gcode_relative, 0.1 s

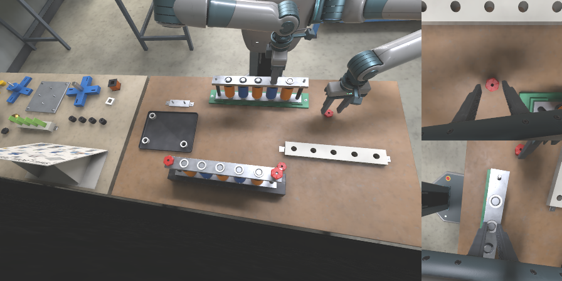R 395 22 159, 0 0 -100, 100 1 0, 22. L 457 275 43, 0 0 -100, 16 -99 0, 52. Base. Camera 964 -33 844, -36 -21 -91, -17 97 -16

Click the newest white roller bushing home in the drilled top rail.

T1 G91 G1 X0.3 Y-0.1 Z1.0
